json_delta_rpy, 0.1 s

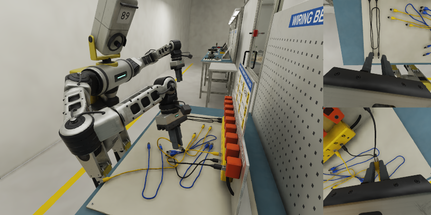R 449 -236 170, 26 -12 -96, -41 -91 0, 14. L 331 340 262, 19 -4 -98, -21 -98 0, 24. Base. Camera 553 -764 530, -27 88 -38, 95 30 0

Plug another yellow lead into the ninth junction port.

{"right": {"position": {"x": 21.0, "y": 11.2, "z": -9.8}, "rotation": {"roll": -0.3, "pitch": -1.9, "yaw": 5.5}, "grip": 0.00}}
